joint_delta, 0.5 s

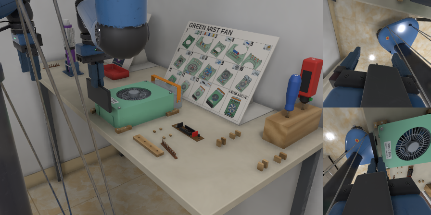R joints -44 -2 101 0 -100 -14, 328 25 141, -1 -1 -100, 85 -53 0, 9. L joints 4 -26 127 0 -101 -35, 274 229 167, 0 0 -100, -52 -85 0, 94. Torso joints 805. Base. Camera -393 -468 451, 84 33 -42, 36 -93 0

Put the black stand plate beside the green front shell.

R507500474501529493491 L500500500500500500500 B500500500
